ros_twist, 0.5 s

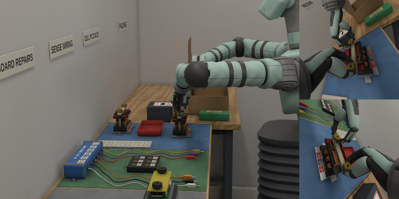R 543 -13 105, -1 -1 -100, 66 75 -1, 18, tips 13 25 104, 20 56 105, 6 56 105. L 515 90 106, 0 1 -100, -69 73 1, 19, tips 13 -25 104, 20 -57 105, 5 -56 105. Base. Camera -158 1971 588, 39 -90 -21, -92 -39 -2

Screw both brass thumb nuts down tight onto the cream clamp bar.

right_twist: {linear: {x: 0.002, y: 0.003, z: 0.001}, angular: {x: 0.00, y: -0.01, z: -1.03}}
right_gripper: {position: 0.021}
right_thumb: {thumb_x: -0.001, thumb_y: -0.015, thumb_z: 0.002}
right_index: {index_x: 0.001, index_y: 0.007, index_z: 0.002}
right_middle: {middle_x: 0.001, middle_y: 0.011, middle_z: 0.003}
left_twist: {linear: {x: 0.004, y: 0.000, z: -0.001}, angular: {x: 0.01, y: -0.01, z: -1.04}}
left_gripper: {position: 0.021}
left_thumb: {thumb_x: 0.001, thumb_y: 0.010, thumb_z: 0.002}
left_index: {index_x: 0.001, index_y: -0.009, index_z: 0.002}
left_middle: {middle_x: 0.000, middle_y: -0.008, middle_z: 0.001}
cmd_vel: {linear: {x: 0.000, y: 0.000}, angular: {z: 0.000}}
